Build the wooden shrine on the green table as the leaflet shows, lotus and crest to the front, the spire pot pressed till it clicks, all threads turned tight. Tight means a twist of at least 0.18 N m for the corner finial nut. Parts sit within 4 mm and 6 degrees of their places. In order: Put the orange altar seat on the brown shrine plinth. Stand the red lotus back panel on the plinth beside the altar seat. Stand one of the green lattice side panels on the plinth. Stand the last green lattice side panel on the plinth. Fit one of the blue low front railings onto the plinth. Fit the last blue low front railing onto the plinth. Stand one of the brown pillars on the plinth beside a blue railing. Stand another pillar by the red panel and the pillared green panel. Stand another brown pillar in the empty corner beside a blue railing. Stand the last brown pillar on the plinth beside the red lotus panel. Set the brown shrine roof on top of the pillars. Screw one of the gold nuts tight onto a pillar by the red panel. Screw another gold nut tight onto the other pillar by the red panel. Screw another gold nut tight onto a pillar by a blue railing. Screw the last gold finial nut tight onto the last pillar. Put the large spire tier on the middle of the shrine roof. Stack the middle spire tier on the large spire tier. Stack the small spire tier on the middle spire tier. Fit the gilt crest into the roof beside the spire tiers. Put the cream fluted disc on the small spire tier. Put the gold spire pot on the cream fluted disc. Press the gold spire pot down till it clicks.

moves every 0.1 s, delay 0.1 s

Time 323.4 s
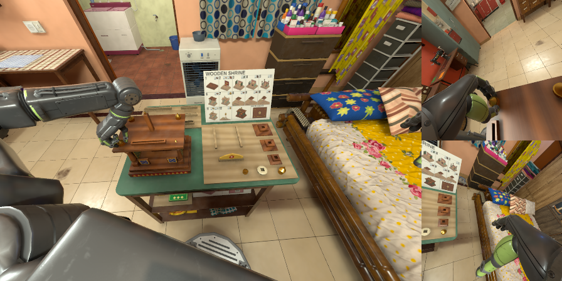C550 R607559298500600500554500584096t515488623i521606624m504606625r487607622l472604602e634544220 L414609337502600499591499542017t516469624i523437625m506437625r490460562l479461557e385546296 E518550

L500499498500556500500r500500497l500500498
L501500499500558500500
L501500499501557500500r500499497l500500498
L501500499501557500500
L501500499500556500500
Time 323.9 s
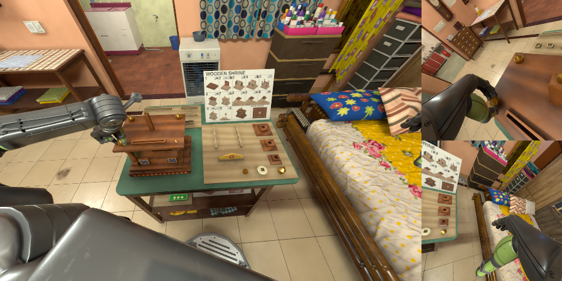C550 R607559298500600500554500584096t515488623i521606624m504606625r487607622l472604602e634544220 L414610337501600499586498449017t516469624i524438625m506437625r490460558l479461553e376554277 E518550

L501501499500556500500t500477492r499499499l500499499
L501501499501551499500e495506448
L501501498501547499500
L501501499500544499500t501478492r500498499l500499499
L500501499500542499500e500500486
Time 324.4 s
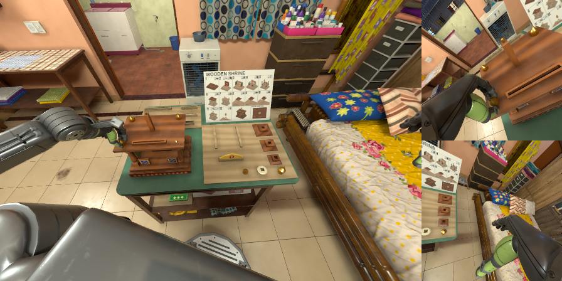C550 R607559298500600500554500584096t515488623i521606624m504606625r487607622l472604602e634544220 L414610337500600499507499400017t515469624i524438625m506437625r490459557l478460552e372560251 E518550

L500500499500541499500
L500500500500541499500e500500507
L501501500500542499500
L501500500500543499500e501503523
L501500499499548499500
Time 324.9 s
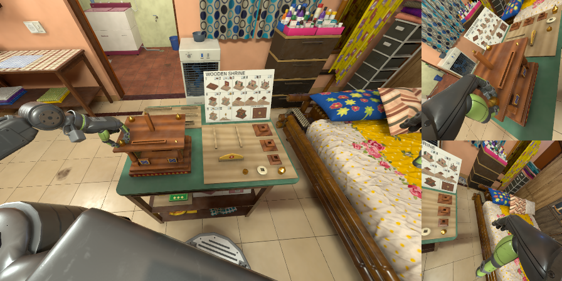C550 R607559298500600500554500584096t515488623i521606624m504606625r487607622l472604602e634544220 L413609337501600500442500419017t515469624i524438625m506437625r490457556l478459551e371559250 E518550

L501501500499554500500
L501500500500558500500
L501500499500559500500
L501500499499557500500
L501500499499558500500
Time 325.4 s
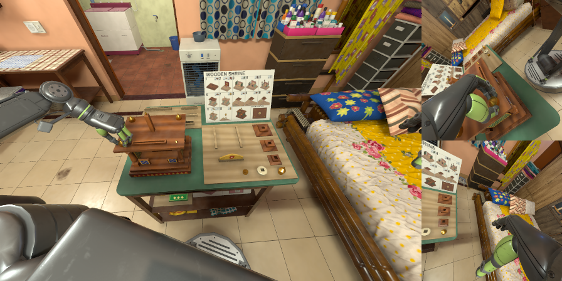C550 R607560298500600500554500584096t515488623i521606624m504606625r487607622l472604602e634544220 L414610338501600501400501499017t515469624i524438625m506437624r490457556l478459551e374555272 E518550

L501500499499558500500
L501500499500558501500
L501500499500558501500e521491533
L501500499500558501500
L501499499499558501500
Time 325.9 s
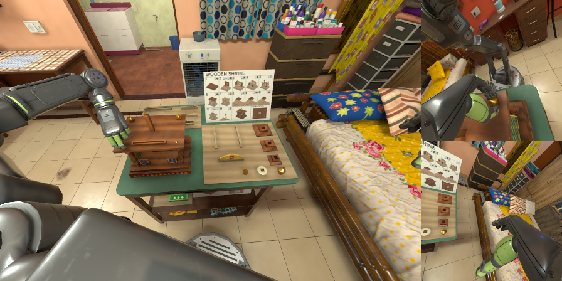C550 R607560298500600500554500584096t515488623i521606624m504606625r487607622l472604602e634544220 L414610337502600501450500587017t515469624i524438625m506437624r490457556l478459551e384549293 E518550

L501500498499555501500e510493512
L501500498500537501500
hold
L500499499500503501500
hold
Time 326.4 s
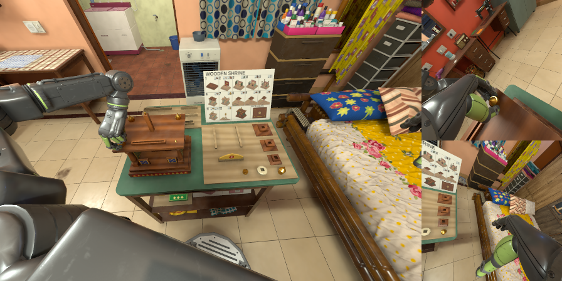C550 R607559298500600500554500584096t515488623i521606624m504606625r487607622l472604602e634544220 L414610337502600500534499594017t516469624i524438625m506437624r490457556l478459551e388546299 E518550

hold
L500500498500499500500t501482494i498508497m500509497
L500500498500498500500t500493498i499503499m500503499
L500499499500497500500t500501500i500499500m500499500
L500499499500493500500t500503500i500497500m500497500
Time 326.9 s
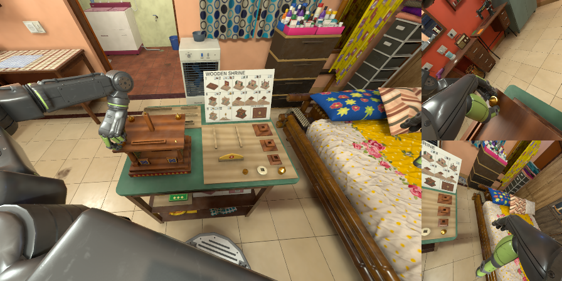C550 R607559298500600500554500584096t515488623i521606624m504606625r487607622l472604602e634544220 L414610337502600499533500594017t516470624i524438625m507437625r490457556l478459551e388546299 E518550

L500498499501475500500t500504500i500495500m500495500
L500497498501455500500t500508500i500490500m500491500r500501502l501502502
L499497499500445500500m500493500r500502506l501502505
L499498499500444500500i500495500r500501504l500501504
L500498499500443500500r500501503l500500503
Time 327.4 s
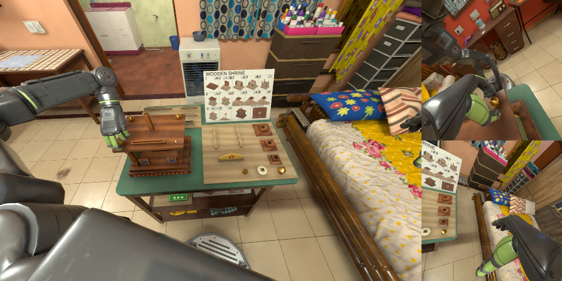C550 R607559298500600500554500584096t515488623i521606624m504606625r487607622l472604602e634544220 L414609337501600500466501594036t515479624i524428625m507428625r490459560l479461554e385548296 E518550

L500498498501443499500r500502504l500500502
L500499498501443499500
L500499498501443500500l500500502
L500498499500443500500r500500502e484514450
L501498499501443500500l501500502
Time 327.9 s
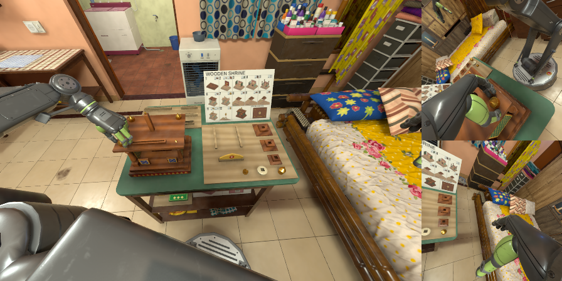C550 R607559298500600500554500584096t515488623i521606624m504606625r487607622l472604602e634544220 L414608337501600500402501518038t515480624i524427625m507427625r490461564l478461557e376553277 E518550

L501499499501443500500r500499501e491517448
L501499499501444500500r500499501
L501499499501449500500l500500501
L501499499501456500500e499501471
L502498500502458500500
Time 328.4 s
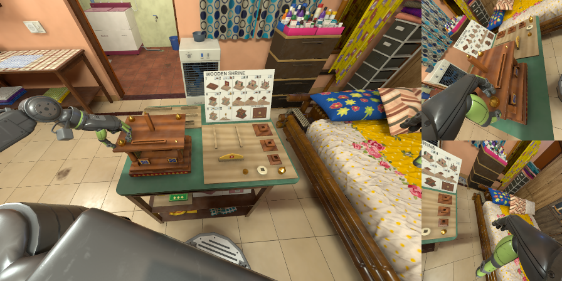C550 R607559298500600500554500584096t515488623i521606624m504606625r487607622l472604602e634544220 L413609337501600499432500427038t515480624i524427625m507427625r490460566l479461559e372559253 E518550

L502498500501459500500e500500487
L501499499500459500500e500504495
L500499500500458500500
L500499500500456500500
L501499500500454500500e500498528
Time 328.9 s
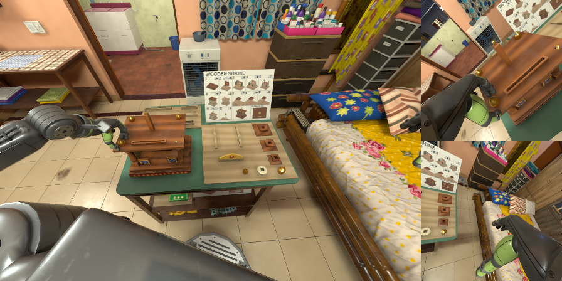C550 R607559298500600500554500584096t515488623i521606624m504606625r487607622l472604602e634544220 L413609337501600499501499400038t515480624i524427625m507427625r490460566l479461560e372560248 E518550

L501499500500450500500
L500499501500446501500
L500500501500444501500
L500500500499443501500
L500499499499443501500
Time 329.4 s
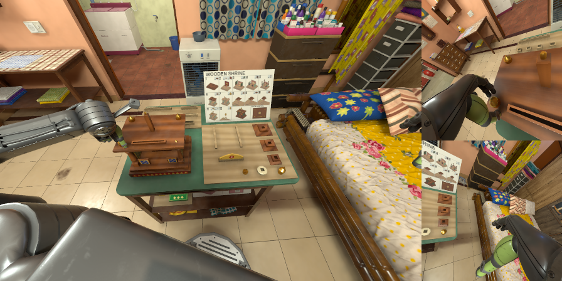C550 R607559298500600500554500584096t515488623i521606624m504606625r487607622l472604602e634544220 L414609337502600500582498443038t515480624i524427625m507427625r490460566l479461560e374555271 E518550

L500499499499443501500e524486550
L500501499499442500500
L500501499499445500500e521487531
L500501498498464500500
L499497499499485500500
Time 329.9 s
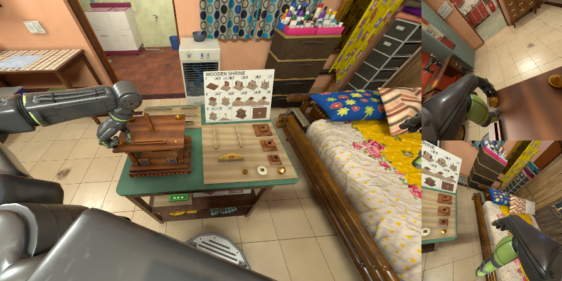C550 R607559298500600500554500584096t515488623i521606624m504606625r487607622l472604602e634544220 L414610337501600500592499539038t515480624i524427625m507427625r490460566l479461560e384548294 E518550

hold
hold
Lt500496500i499503500m500504500
Lt500489500i499510500m500511500
Lt499489500i500510500
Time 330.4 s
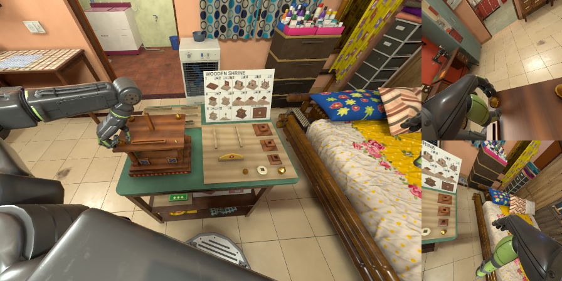C550 R607559298500600500554500584096t515488623i521606624m504606625r487607622l472604602e634544220 L414609337502600499589499545034t516478624i524429625m507429625r490460566l479461560e386547296 E518550

Lt500498500i500500501m500501500
Lt500491497i499502499m499502498r500500498l500500498
Lt501483494i499506498m499507497r500500497
L500499499500503500500t502477492i499511497m499510496r500500497l501500497
L500499498500522500500i499509497r500500497
L500500498500543500500t502479493i499510497m500511496r500500497l501499497
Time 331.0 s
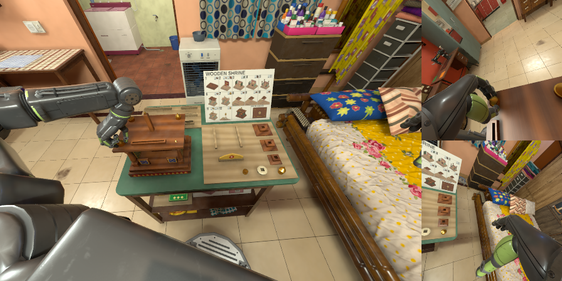C550 R607559298500600500554500584096t515488623i521606624m504606625r487607622l472604602e634544220 L414610337502600499590499543018t516469623i524436625m506436624r490460564l479461557e386547296 E518550

L499499498501554500500r500500497
L499499498501557500500t501479492r500500497l500500498
L500500499500558500500i498510497r500500497l500500498
L500500499500558500500
L500500499500557500500t500479492r500499498l500499498e484523435
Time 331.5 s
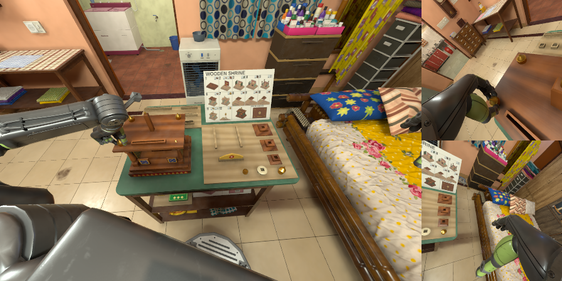C550 R607559298500600500554500584096t515488623i521606624m504606625r487607622l472604602e634544220 L413610337501600499588498453017t517468623i524436625m506436624r490460559l479460554e376553278 E518550

L501500499500555499500
L501500499501552499500e495506447
L500500499501548499500r499499499l500499499
L500500499501545499500
L501500499500543499500e500498485
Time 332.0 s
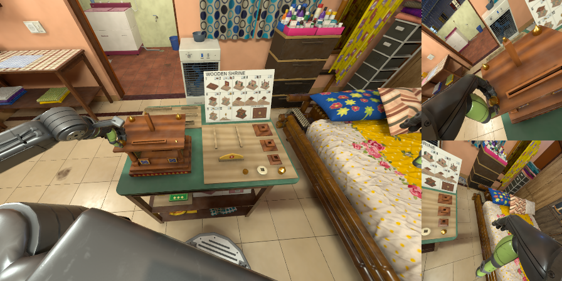C550 R607559298500600500554500584096t515488623i521606624m504606625r487607622l472604602e634544221 L413610337501600499511499401017t516468623i524436625m506436624r490459557l478459552e372559251 E518550

L501500499500542499500t500479493r500499499
L501500499500541499500e500502504
L500500499500542500500
L500500499500543500500
L501501499500547500500e501500529
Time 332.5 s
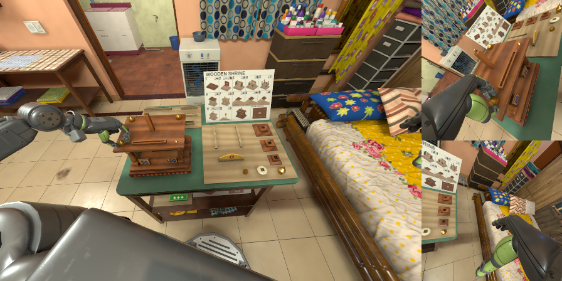C550 R607559298500600500554500584096t515488623i521606624m504606625r487607622l472604602e634544220 L413609337501600500445500417017t516468624i524437625m506436624r490458556l478458551e371559250 E518550

L501501499500553500500
L501500499499557500500
L501500499499558500500
L501500499499558500500
L501500498499558500500
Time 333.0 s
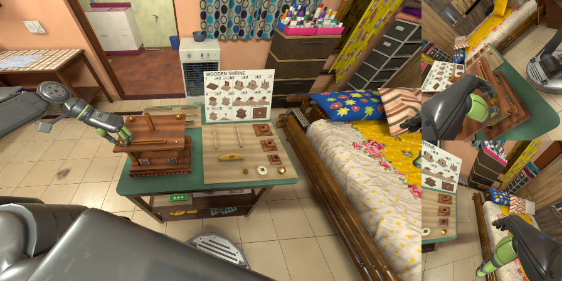C550 R607559298500600500554500584096t515488623i521606624m504606625r487607622l472604602e634544220 L414609337502600501400501505017t515468624i523437624m506436624r490458556l478458551e374555270 E518550

L501500498499559501500
L501500498500559501500e522488541
L500500497500558501500
L500500497499558501500
L500500497499559502500e516494522
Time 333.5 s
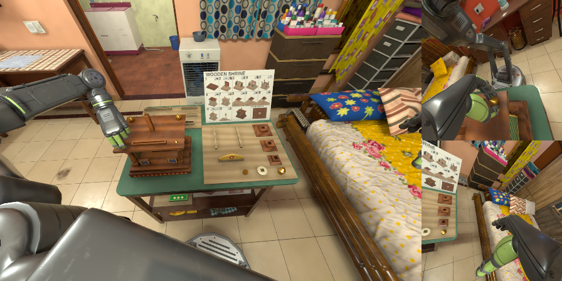C550 R607560298500600500554500584096t515488623i521606624m504606625r487607622l472604602e634544219 L414610337503600501447500585017t515469624i523437624m506437624r490458556l478458551e383550292 E518550

L500500498500558502500t501477491i499508498r500499499
L500499498500541501500
L499499497499518501500
hold
L499500498
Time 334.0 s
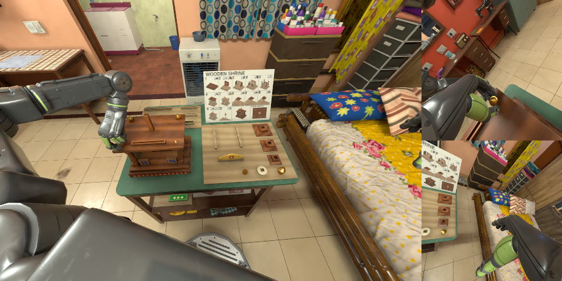C550 R606559298500600500554500584096t515488623i521606624m504606625r487607622l472604602e634544219 L414610337503600500533499594017t516469624i524438625m506437624r490457556l478458551e387547298 E518550

Lt501479492i498507497m500509496
Lt500491497i499503499m500504498
L499499498500499501500t500501500i500499500m500499500
L499499498500498501500t500502500i501498500m500497500
L499499498500496501500t500504500i500495500m500495500
L499499498501481501500t500508500i500491500m500492500r500501502l500501501
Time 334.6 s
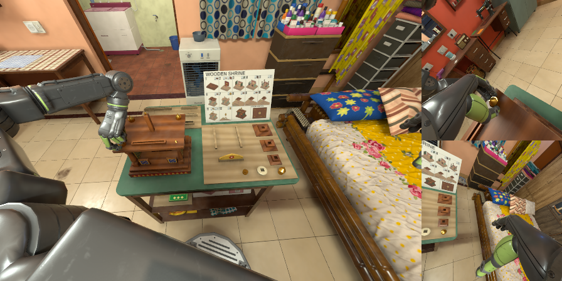C550 R607559298500600500554500584096t515488623i521606624m504606625r487607622l472604602e634544220 L414610337503600499533500595021t516472624i524436625m506436624r490457556l478458551e388547299 E518550

L499497499501460501500t499508500i500493501m500494501r500502506l500501503
L499497499500446500500t500505500i500495501m500496501r500501505l500501503e491503487
L500498499500443499500r500501503l501501506
L500498499500444500500r500502504l500500503
L500498499500443500500l500500503
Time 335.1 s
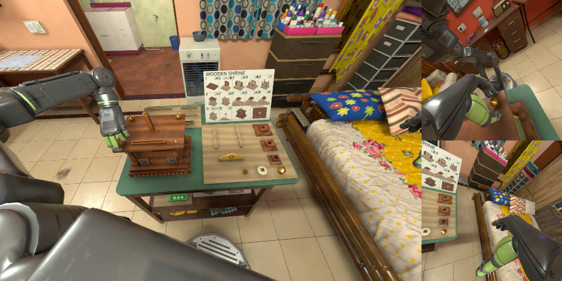C550 R607559298500600500554500584096t515488623i521606624m504606625r487607622l472604602e634544220 L414609337502600500463501593037t515480624i524428626m506428625r490459561l478460555e384549294 E518550

L500499499501443500500r500501503l500500502
L500499499501443500500r500500502
L500499498501443500500e483514450
L500499498501443500500r500499501
L501499499501443500500r500499501l501501501e490518447
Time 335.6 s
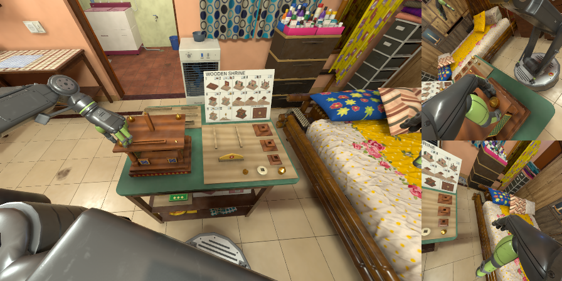C550 R607559298500600500554500584096t515488623i521606624m504606625r487607622l472604602e634544220 L413608337501600500401501514037t515480624i524427626m506428625r490461565l478460559e374554273 E518550

L501498499501444500500
L502498499502447500500
L501499499501454500500
L501498500501457500500e500498479
L501499500501458500500
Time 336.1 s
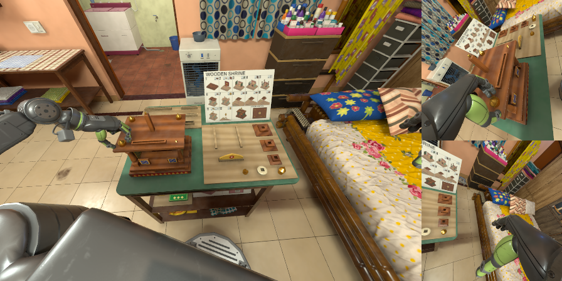C550 R607559298500600500554500584096t515488623i521606624m504606625r487607622l472604602e634544220 L413609337501600499434500425037t515480624i524427626m506428625r490460566l479461560e371559251 E518550

L501499500501459500500e500503492
L501499499500459500500
L501498500500457500500e500502514
L501499500500455500500
L500499501500451500500
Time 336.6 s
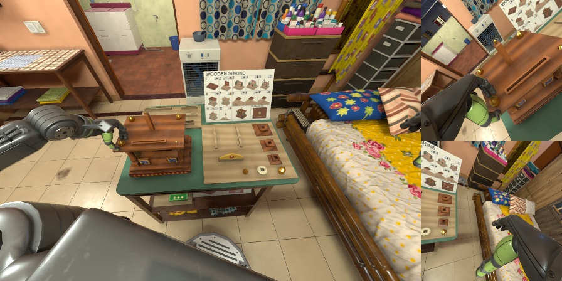C550 R607559298500600500554500584096t515488623i521606624m504606625r487607622l472604602e634544221 L413609337501600499504499400037t515480624i524427626m506428625r490460566l479461560e371559249 E518550

L500500500500448500500
L500499500500446501500
L500499500499443501500
L500500500499442501500
Re500500499 L500500500499442501500e524485554
